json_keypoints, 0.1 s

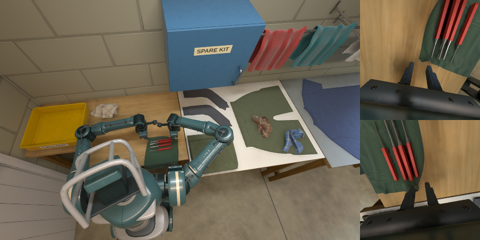R 397 -214 62, 0 3 -100, 100 7 0, 26. L 409 -29 61, 0 -2 -100, -100 -4 0, 31. Base. Camera -56 -201 1080, 49 -6 -87, -9 -100 2
{"right": {"points": [397.7, -217.5, 181.7, 374.5, -215.9, 61.8, 420.2, -212.5, 61.7]}, "left": {"points": [409.0, -27.5, 181.2, 383.8, -30.5, 61.1, 435.1, -28.2, 61.3]}, "base": [0.0, 0.0, 0.000]}

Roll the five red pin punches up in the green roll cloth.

{"right": {"points": [411.1, -190.4, 178.4, 390.4, -183.1, 58.6, 432.2, -180.7, 58.8]}, "left": {"points": [408.8, -27.9, 178.0, 385.8, -35.1, 58.0, 434.1, -32.9, 58.3]}}
